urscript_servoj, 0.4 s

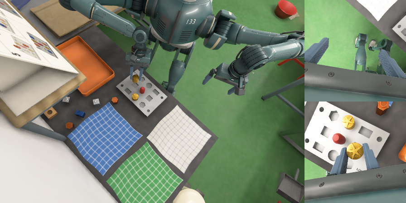R joints 111 40 -105 138 -110 74 86, 381 -92 94, 48 14 -87, 28 -96 0, 33. L joints 150 58 -123 114 -56 97 -131, 356 270 237, 0 0 -100, 0 -100 0, 110. Torso joints 254. Base. Camera 769 12 800, -39 2 -92, -33 93 16
servoj([1.9429, 0.7042, -1.8330, 2.4077, -1.9260, 1.2835, 1.5043]) # right
rq_move(178) # right
servoj([2.6113, 1.0120, -2.1489, 1.9901, -0.9784, 1.6921, -2.2837]) # left
rq_move(0) # left
set_torso([0.254])
set_base([0.000, 0.000, 0.0000])

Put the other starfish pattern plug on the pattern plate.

servoj([1.8927, 0.4624, -1.8076, 2.3518, -1.9697, 1.2774, 1.5856]) # right
rq_move(191) # right
servoj([2.6114, 1.0118, -2.1486, 1.9910, -0.9779, 1.6914, -2.2827]) # left
set_base([0.000, 0.000, -0.0001])
